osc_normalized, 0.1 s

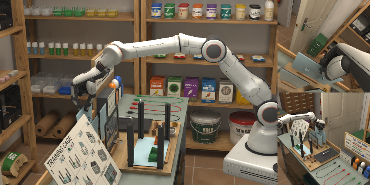R 793 339 223, 5 2 -100, 93 36 6, 0, tips 22 54 176, 35 73 178, 12 74 177, -14 60 80, -31 59 72. Base. Camera -323 1701 889, 49 -81 -32, -86 -52 -1

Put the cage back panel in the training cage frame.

[-0.030, -0.013, 0.139, 0.000, 0.000, 0.000, 1.00, 0.000, 0.000, 0.000, 0.000, 0.000, 0.000, 0.000, 0.000, 0.000, 0.000, 0.000, 0.000, 0.000, 0.000, 0.000, 0.000, 0.000, 0.000]
